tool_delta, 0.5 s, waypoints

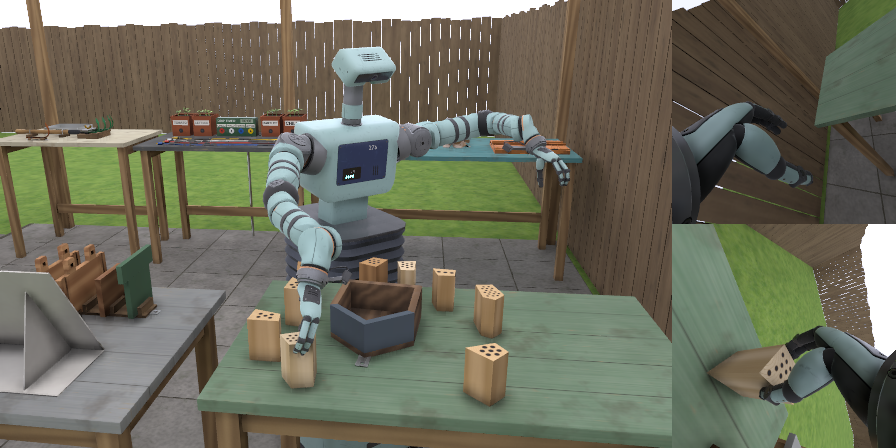R -79 579 1046, -34 94 -3, 9 0 -100, 46, tips 13 9 105, 18 67 105, 3 68 105. L 635 419 1693, 14 97 -22, -49 26 83, 68, tips 13 1 105, 18 -79 106, 3 -79 105. Base. Camera 1491, 0 30 95, 100 2 0

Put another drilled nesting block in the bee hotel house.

R504448399479500443485t500514498i499491499m500495499 L501501499500500500501i500500500m500500500 B500500500
